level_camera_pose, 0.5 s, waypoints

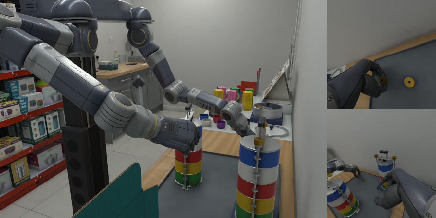R 49 287 657, 20 70 69, 98 -9 -20, 24, tips 15 19 125, 15 74 125, 6 43 74, -10 40 66, -21 39 59. L 365 534 1001, -7 100 0, -100 -7 1, 18, tips 16 -31 124, 24 -63 125, 6 -64 125, -10 -41 58, -22 -41 52. Base. Camera 575, -1 29 96, 100 2 0
R512572414520570569598491480024t500500500i500500500m500500500r500500500l500500500 L591633500493600500400493501018t500500500i500500500m500500500r500500500l500500500 B500500500

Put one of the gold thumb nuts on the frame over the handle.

Ri500499500l500500499 L578612493493600500400493500003t500487496i499505499m500507497r499497498l500499499
